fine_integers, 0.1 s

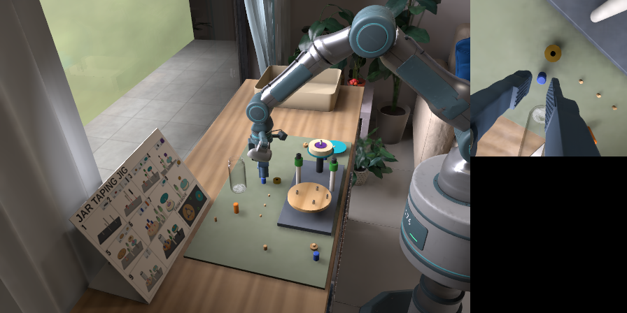R 599 -204 60, 0 1 -100, 1 100 1, 26. Base. Camera 677 841 856, 1 -82 -57, -100 4 -8
59946,-20398,6018,-174,-31400,-84,2610,0,0,0

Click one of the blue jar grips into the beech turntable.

60013,-20403,5417,-170,-31454,-65,2609,1,-2,-2
